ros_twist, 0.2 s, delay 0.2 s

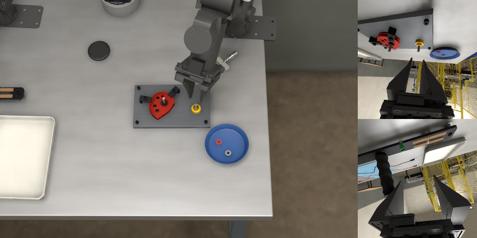R 289 -316 115, 79 17 -59, -13 99 10, 75. L 296 220 72, 63 -21 -74, 32 95 0, 25. Camera 897 286 1273, -41 -8 -91, -9 100 -5

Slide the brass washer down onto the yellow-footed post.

right_twist: {linear: {x: 0.000, y: 0.000, z: 0.000}, angular: {x: 0.00, y: 0.00, z: 0.00}}
right_gripper: {position: 0.075}
left_twist: {linear: {x: -0.027, y: 0.009, z: 0.073}, angular: {x: 0.00, y: 0.00, z: 0.00}}
left_gripper: {position: 0.025}
